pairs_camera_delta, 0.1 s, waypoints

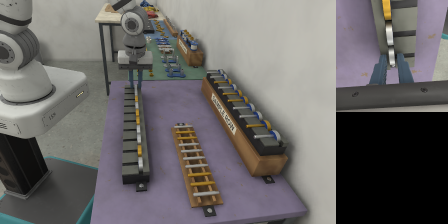R -118 -102 754, -9 74 66, -98 3 -17, 17. Camera 404, 7 -82 -57

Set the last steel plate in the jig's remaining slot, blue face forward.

position x=+6 y=-9 z=-17 rotation rx=+0.1 ry=+0.0 rz=-0.1 grip=-3
